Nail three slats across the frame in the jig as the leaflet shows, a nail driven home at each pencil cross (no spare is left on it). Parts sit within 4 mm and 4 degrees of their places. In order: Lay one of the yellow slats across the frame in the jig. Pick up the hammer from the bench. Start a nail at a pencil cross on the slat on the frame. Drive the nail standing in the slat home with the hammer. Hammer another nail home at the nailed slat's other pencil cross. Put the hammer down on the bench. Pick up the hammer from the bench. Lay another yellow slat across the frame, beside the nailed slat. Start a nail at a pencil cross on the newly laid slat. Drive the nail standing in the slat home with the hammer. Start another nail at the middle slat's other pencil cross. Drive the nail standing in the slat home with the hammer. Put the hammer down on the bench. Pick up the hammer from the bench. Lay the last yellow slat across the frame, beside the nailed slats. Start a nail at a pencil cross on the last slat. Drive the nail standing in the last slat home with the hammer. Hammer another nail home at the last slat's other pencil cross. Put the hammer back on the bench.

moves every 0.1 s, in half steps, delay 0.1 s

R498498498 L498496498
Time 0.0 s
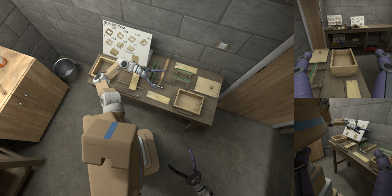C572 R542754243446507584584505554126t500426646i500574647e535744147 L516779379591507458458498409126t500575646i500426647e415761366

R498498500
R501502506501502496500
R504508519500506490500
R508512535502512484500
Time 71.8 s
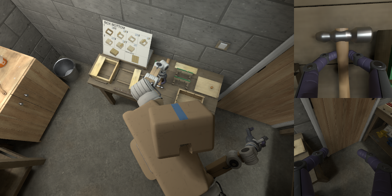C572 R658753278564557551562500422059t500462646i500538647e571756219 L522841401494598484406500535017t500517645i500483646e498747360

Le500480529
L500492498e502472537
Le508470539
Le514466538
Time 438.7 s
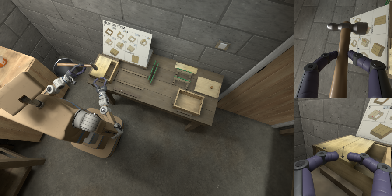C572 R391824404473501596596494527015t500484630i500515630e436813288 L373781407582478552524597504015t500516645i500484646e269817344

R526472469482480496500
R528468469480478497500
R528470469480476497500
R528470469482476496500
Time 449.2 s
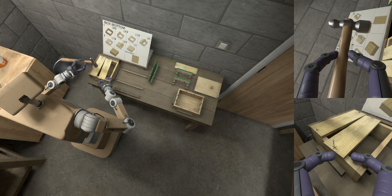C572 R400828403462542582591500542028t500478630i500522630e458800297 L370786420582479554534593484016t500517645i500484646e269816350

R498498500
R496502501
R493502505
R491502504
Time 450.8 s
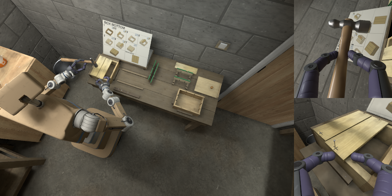C572 R394829406462542582591500542028t500478630i500522630e454802301 L370786420582479554534593484016t500517645i500484646e269816350

R496498499
R496498499
R496498499
R496498499
R494498501
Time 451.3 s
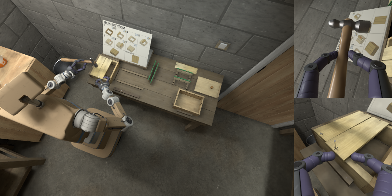C572 R394829406462542582591500542029t500478630i500523630e454803301 L370786420582479554534593484016t500517645i500484646e269816350

Ri500498501
R498498498
hold
Ri500497500
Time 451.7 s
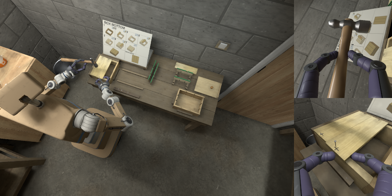C572 R394829406462542582591500542029t500478630i500523631e454803301 L370786420582479554534593484016t500517645i500484646e269816350

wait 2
R496498499
hold
R498498500i500497499
R500498502
R499498504
hold
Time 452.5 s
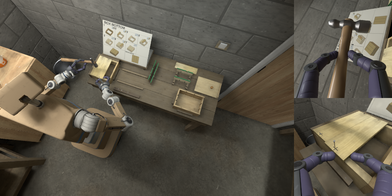C572 R394829407462542582591500542028t500478630i500522630e454802302 L370786420582479554534593484016t500517645i500484646e269816350

R498496502
R499496504
hold
R499498504i500499501
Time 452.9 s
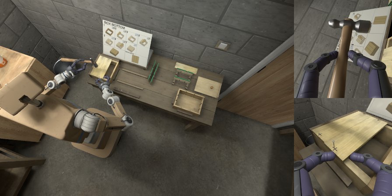C572 R395829407462542582591500542027t500478630i500521630e454802302 L370786420582479554534593484016t500517645i500484646e269816350

hold
R498498502
R498498502i500500501
R498498502
R497498503
R498498500i500501501
hold
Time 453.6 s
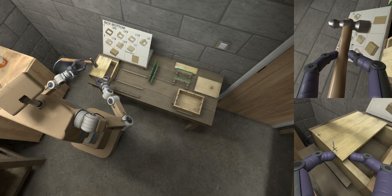C572 R395829408462542582591500542027t500477630i500521630e454802303 L370786420582479554534593484016t500517645i500484646e269816350

hold
hold
Ri500501501
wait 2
R496498499 L493494486508498500500
Rt500500501 L484492470522496503500
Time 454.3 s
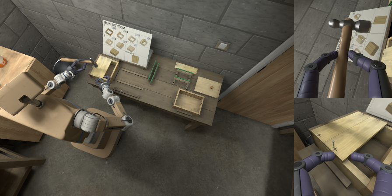C572 R395829408462542582591500542028t500477630i500522631e454802302 L370786420582479554534593484016t500517645i500484646e269816350

L484492470522496503500
Rt500500501 L491492486
Ri500500499
hold
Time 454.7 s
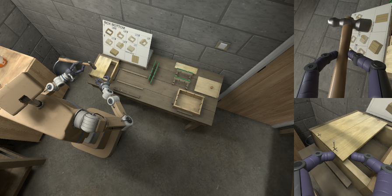C572 R395829408462542582591500542029t500477631i500523631e454802302 L368785415581475553532595496016t500517645i500484646e266816346

Ri500499499
hold
L498496498
L505576479502500519500
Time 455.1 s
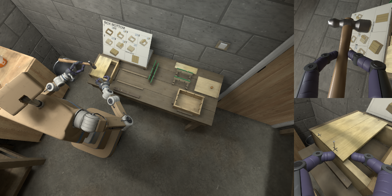C572 R395829408462542582591500542029t500477630i500523631e454802303 L368785415581475553532595496016t500517645i500484646e266816346

Rt500501500i500498500 L516700450505500550500
L508622467503500531500
L491398523498500475500
Rt500500499 L485310546496500454500
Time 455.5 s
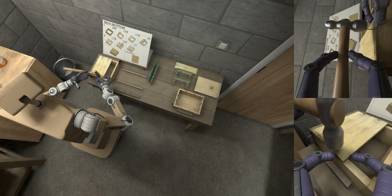C572 R395829408462542582591500542029t500478631i500523631e454802303 L370810409584491553512599498015t500517646i500485645e263816341

L489390522498502473500
L502554484501500513500
L514696450503500548500
L506620466502500529500
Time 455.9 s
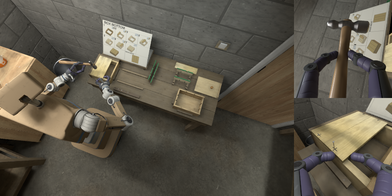C572 R395829408462542582591500542028t500477630i500522630e454802302 L369798412583484553521598497015t500517645i500485645e264816342

L489388522498500473500
L486314544496500456500
L491392523498500473500
L501550486502500511500
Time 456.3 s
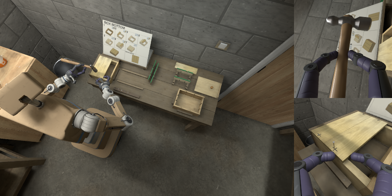C572 R395829408462542582591500542028t500477630i500522630e454802303 L368788414582478553528596496015t500517645i500485645e266816345

Rt500500501 L514696450505500548500
L506622466503500530500
L489390522498500473500e508500528
L485314546496500456500
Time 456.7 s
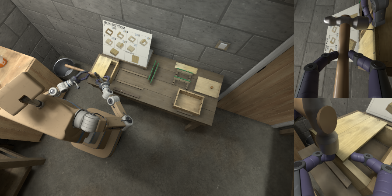C572 R395829408462542582591500542029t500477630i500522631e454802303 L370810409584491553512599498015t500517646i500485645e263816340

L490388524498502473500
L496474501
L497492497501500496500
Rt500501500 L496494499
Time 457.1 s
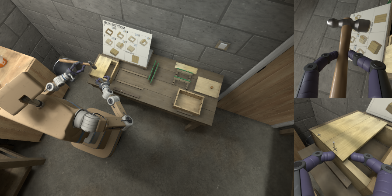C572 R395829408462542582591500542029t500477630i500522630e454802302 L368786415582476553531595496015t500517645i500485645e266816347

hold
hold
L504494509495500503500
Rt500500499 L513492524486502509500
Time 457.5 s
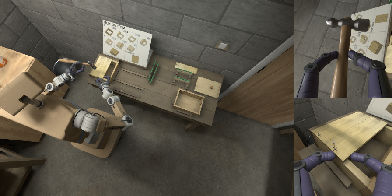C572 R395829408462542582591500542028t500477630i500522630e454802302 L368785415581475553531595496015t500517645i500485645e266816347

L511490523485502511500
L504494509
Rt500501500i500499501 L502576482504500519500
L506700448514500548500
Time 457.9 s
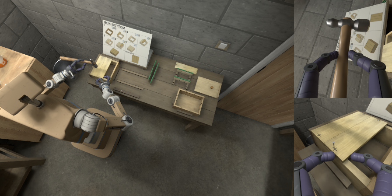C572 R395829408462542582591500542028t500477630i500522630e454802302 L370785419583485554525596488015t500517645i500485645e268816352

L500618465508500528500
L495396521494500474500
L493312548487500456500
Rt500499500 L495390523494500474500
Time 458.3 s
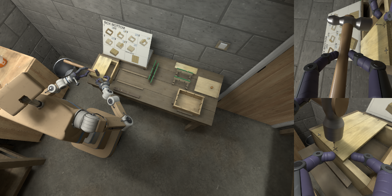C572 R395829407462542582591500542028t500478630i500522631e454802303 L371799416584492553515599491016t500517646i500484646e266816348

L498552483504500511500
L504696448514500546500
L500622465510500529500
L495390523494500474500
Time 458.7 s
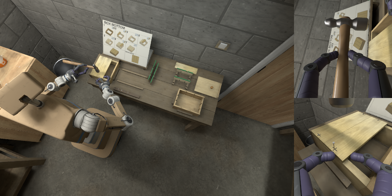C572 R395829408462542582591500542028t500477630i500522631e454802302 L371806414585497553508599493015t500517645i500485645e265816346

L494310546487500456500
L495388523492500473500
Ri500499500 L498554483504500511500
L503696449514500546500
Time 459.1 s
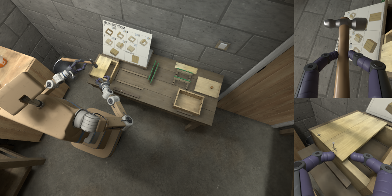C572 R395829408462542582591500542028t500477630i500522631e454802302 L370786419583486554524596488015t500517645i500485645e268816351

Rt500501501 L500620465510500529500
Ri500499500 L495394523494500474500e510498535
L494310546487500456500e525498563
L495388523494502474500e516498537
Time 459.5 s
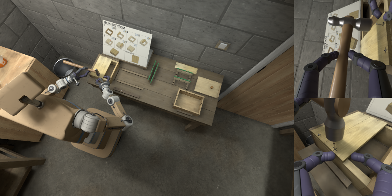C572 R395829408462542582591500542028t500478630i500522631e454802303 L371799416584492554514599492016t500517645i500484646e266816347

L498552483504500511500
L504698448514500546500
Rt500500499 L502624466508500528500
L495394523494500474500
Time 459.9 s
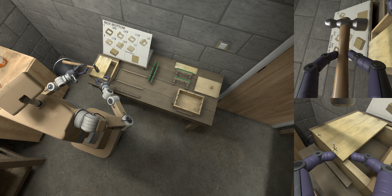C572 R395829408462542582591500542028t500478630i500522631e454802302 L371806414584497553508599493015t500517645i500485645e265816346

Ri500498499 L494310546487500456500
L495392521493502476500
Rt500500501
hold
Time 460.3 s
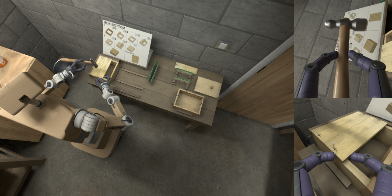C572 R395829408462542582591500542028t500477629i500522630e454802303 L370786419583486554524596488015t500517645i500485645e268816351

hold
hold
L494498492505498495500
L489500485508498494500
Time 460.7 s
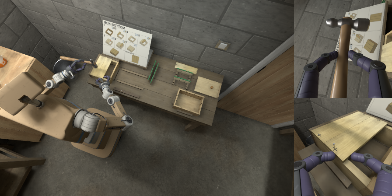C572 R395829408462542582591500542028t500477630i500522630e454802302 L370785419583485553525596488015t500517645i500485646e268816351

L491500488505500495500
L496518491503500503500
L505626468505498530500
L510698449510500547500
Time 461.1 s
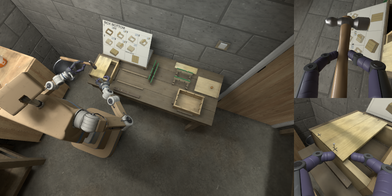C572 R395829408462542582591500542028t500477630i500522630e454802303 L369788417583482553525596493015t500517645i500485646e266816348

L499534485503500507500
Ri500499500 L490336537492500461500
L491332541492502461500t500471485i500535479
L496446509499502487500
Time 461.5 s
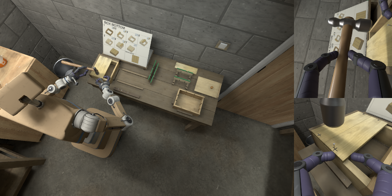C572 R395829408462542582591500542028t500477630i500522630e454802303 L369795415583486554520598494015t500517645i500485646e266816346

Ri500499501 L503618468506500528500
L508700446510498547500
L499542485502500509500e494500492
L491332539493500459500e516500549
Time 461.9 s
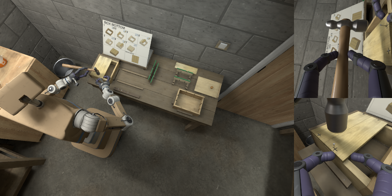C572 R395829408462542582591500542028t500477630i500522630e454802302 L370810411584495553508600497015t500516645i500483646e264816342

L491334541492500461500e520500548
L494450509497502487500t500473486i500538476e508500512
L503614468504500528500e483500467
L508698446509500549500
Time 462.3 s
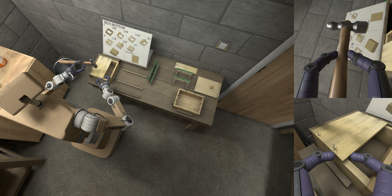C572 R395829408462542582591500542028t500477630i500522631e454802302 L369788417583482553526596492015t500516645i500484646e266816348

L499538485504500509500i500537478
L489334540493500459500
L491332541493500459500
L496446509499500485500
